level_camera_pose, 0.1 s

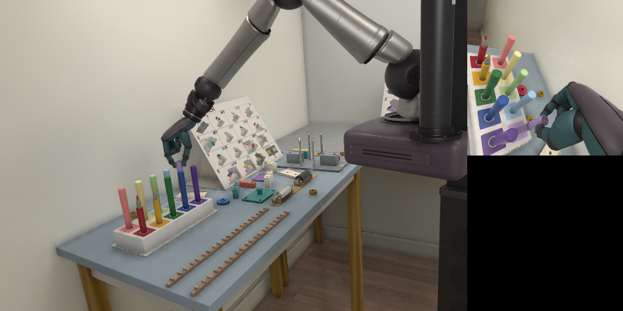R -194 261 1016, -1 100 0, -99 -1 -14, 3, tips 15 34 123, 16 59 125, 6 45 63, -10 43 56, -22 42 51. Base. Camera 420, -3 25 97, 99 11 0
R451565504499600500401499486003t500500500i500500500m500500500r500500500l500500500 B500500500

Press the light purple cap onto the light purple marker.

R451569504498600500401498486000t504526490i505476489l501499500
